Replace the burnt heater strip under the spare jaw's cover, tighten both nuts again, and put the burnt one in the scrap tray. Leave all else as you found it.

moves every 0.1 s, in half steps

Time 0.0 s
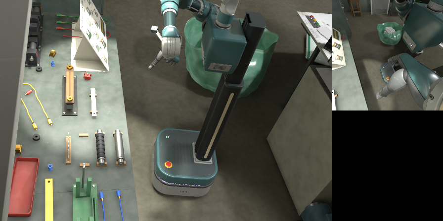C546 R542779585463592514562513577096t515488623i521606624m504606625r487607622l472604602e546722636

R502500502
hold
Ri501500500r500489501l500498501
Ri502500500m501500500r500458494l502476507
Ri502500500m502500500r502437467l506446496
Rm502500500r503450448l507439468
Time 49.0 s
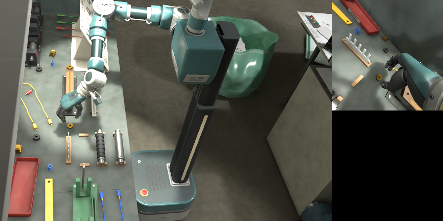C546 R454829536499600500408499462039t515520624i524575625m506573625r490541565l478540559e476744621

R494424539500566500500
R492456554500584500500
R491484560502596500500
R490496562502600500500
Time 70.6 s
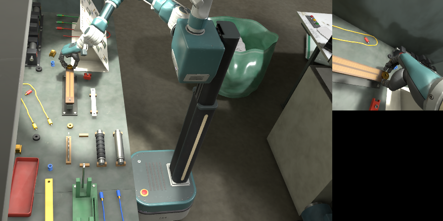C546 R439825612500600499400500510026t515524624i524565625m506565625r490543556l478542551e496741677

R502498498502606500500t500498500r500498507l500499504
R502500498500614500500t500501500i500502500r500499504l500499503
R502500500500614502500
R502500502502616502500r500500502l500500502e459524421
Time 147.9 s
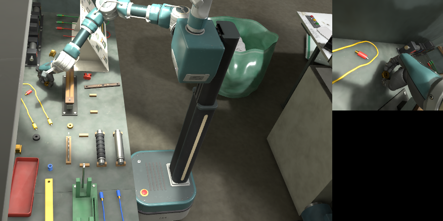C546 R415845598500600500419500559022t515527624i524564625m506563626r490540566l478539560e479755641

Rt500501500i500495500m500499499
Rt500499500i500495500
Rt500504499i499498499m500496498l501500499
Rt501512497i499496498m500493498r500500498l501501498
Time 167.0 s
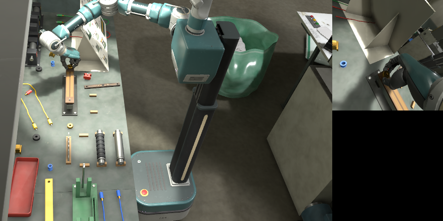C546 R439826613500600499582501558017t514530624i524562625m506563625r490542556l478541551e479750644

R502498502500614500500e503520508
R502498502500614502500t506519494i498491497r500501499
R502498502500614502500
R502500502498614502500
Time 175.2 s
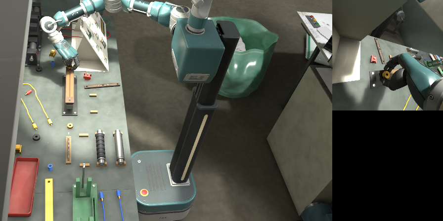C546 R440825614500600499593499462026t514527624i524567625m506567625r490543556l478542551e483752655

R499498496500400500500i500504500m500505499l500499503
R501496496500388500500m500503500r500498507l501498506
R502496498500386500500r500500504l500500504
R502498498500386500500r500500504l500500502e488474465
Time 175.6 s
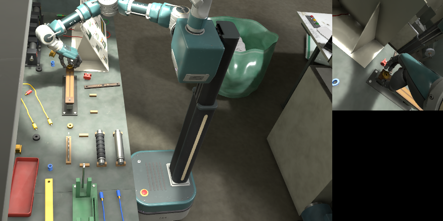C546 R439825613500600499596500528033t515523624i524570625m506572625r490541562l478540556e479751644

R502498498500386500500l500500502
R504498497500386500500r500500502
R504500497500388500500r500500502
R504500497500388500500l501500501
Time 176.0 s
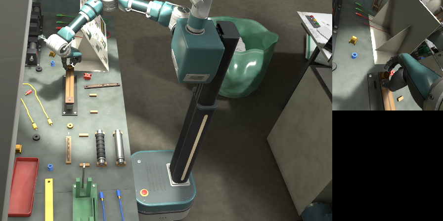C546 R439825613500600499537500593033t515523624i524570625m506571625r490541565l478540558e479744644

R504498497500388500500r500499501
R504498497500388500500
R504498497500388500500l500499501
R504500497500386498500
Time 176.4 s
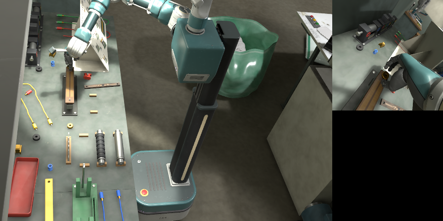C546 R439825613500600500460500592033t515523624i524570625m506571625r490540566l478539559e482738652

R504500499500386500500e537492577
R504500499498388500500e550512595
R504500499498388500500
R504500499498388500500e566520595
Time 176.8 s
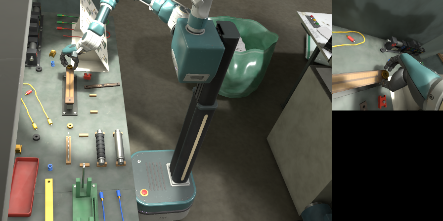C546 R440826613501600500410501544033t515523624i524570625m506571625r490540566l478539560e491737669

R502500500500394500500
R502502502500432502500
R498498500498472502500
R500500498
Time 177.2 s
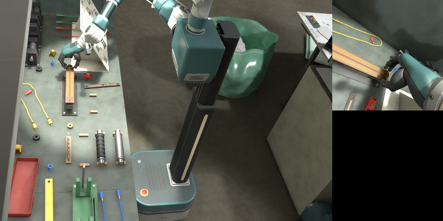C546 R440826613500600500400500495033t515523624i524570625m506571625r490540566l478539560e499739680

hold
hold
Rt500504500i500496500m500495500
R502500498
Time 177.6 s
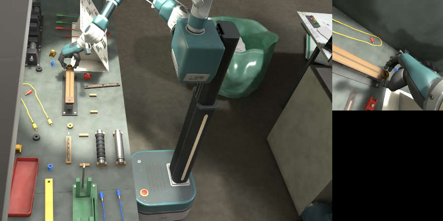C546 R440826613500600499400500495029t515525624i524568625m506569625r490540566l478539560e499739680

Rt500504500m500495500
Rt500504500i500496500m500495500
Rm500495500
Rt500499500i500496500m500495500
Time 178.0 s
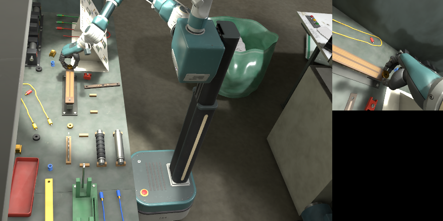C546 R440826613500600499400500495021t515527624i524564625m506563626r490540566l478539560e499739680

Ri500496500m501500500
Rt501505499i499499500m500498499
Rt501513497i499496498m500495497r500500498l501501498
Rt501517496i498494498m499492497r500500497
R504498497500512500500t501512497i499495498m500494497l501501497
R504498497500532500500i499494499m500493498r500500497
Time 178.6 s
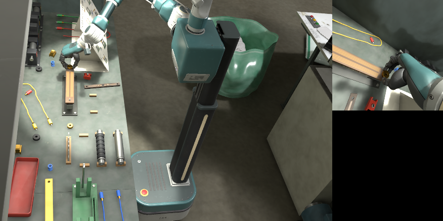C546 R440826613500600499400500498019t515530624i523563625m506563625r490540563l479540557e499739679

R502498498500562500500i499494498r500500497l501500498
R502498498502590500500l500500498
R500498498502606500500r500500497l500500498
R500498498502612502500t501514496i499494498m499493497l500500498
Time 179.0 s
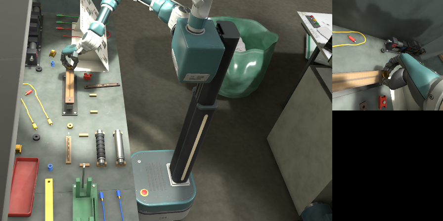C546 R440826613501600499414501551019t514529624i523563625m506562626r490540560l479540555e491742669

R500498498502614502500t502516495i499493498m499492496r500501497l500501498
R500498498502614500500t503518495m500491496l500501498
R500498498500614500500r500501498l500501498e469526432
R500498500500614500500r500501498e473518435
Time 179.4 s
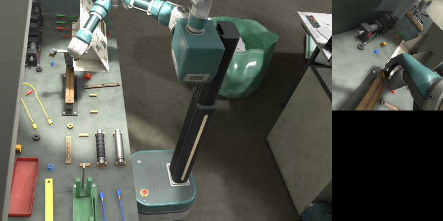C546 R440826612500600499476501597018t513529624i524562625m506562625r490541557l478541552e483747655

R500498500502614500500l500501499e478504439
R500498500502614500500e481500442
R500498500500616502500m499491496r500502499e487494456
R500498500500616502500
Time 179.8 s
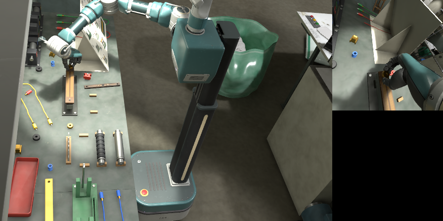C546 R440826612500600500553500585018t514530624i524562625m507563625r490542556l478542551e479748644

R500498502500614502500
R500498502500614502500e503524504
R500498502500614502500
R502500502500614502500
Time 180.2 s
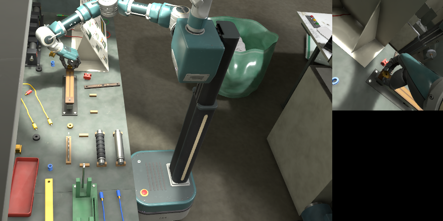C546 R439826612500600500598500521018t514530624i524563625m506563625r490543555l478542551e479752644

R502500502500614502500
R502500502500614502500
R502498502500592502500
R502498502498550500500
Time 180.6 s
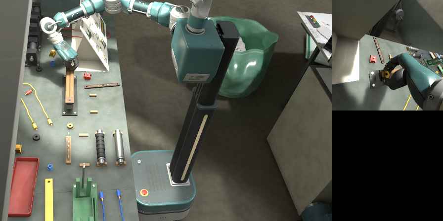C546 R439826613501600500586500449018t513530624i524563625m506563625r490543555l478542551e484754657

hold
hold
Rt504513496i499494498m500492497
R502496502t501504499i500498499m500497499
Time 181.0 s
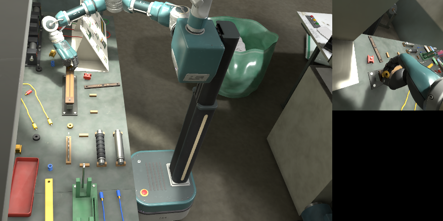C546 R439826613501600499583499444019t514530624i524563625m506563625r490543555l478542551e485754659

Rt500499500i500501500m500501500
R502496500500496502500t500499500i500501500m500501500
R502496500500478502500t500498500i500502500m500501500
R502496498500454502500t500498500i500502500m500502499
R502496498500424500500t500495500i500505500m500505499r500499501l500499501
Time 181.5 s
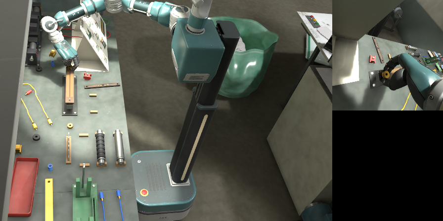C546 R439826613500600499590500457024t513528624i524566625m506567626r490543555l478542551e484754656

R502498498500400500500t501495500m500505499r500499502l500500503e470488428
R501498496500388500500r500498506l500499504
R501496496502386500500i500502500m500501500r500499504l501497504
R504498497502386500500t501500500r500497504l501498505
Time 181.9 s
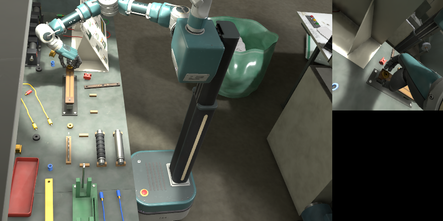C546 R439825613500600499596500528033t514523624i524570625m506571625r490541560l478540555e479751644

R502498498500386500500r500499505
R504498497500386500500
R504498497500388500500r500501503l500500502
R504500497500388500500
